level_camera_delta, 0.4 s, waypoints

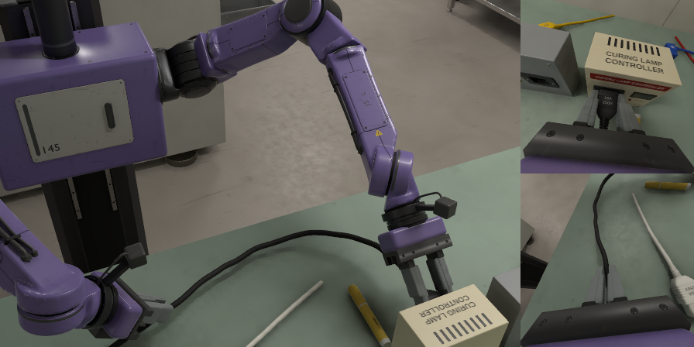R -154 722 571, 50 72 49, 70 0 -72, 9. L 269 708 575, 30 64 -71, -92 -1 -39, 33. Camera 777, 0 62 78, 100 0 0

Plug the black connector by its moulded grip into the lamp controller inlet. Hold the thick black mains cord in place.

R501526502500500500491 L501500502500500500534
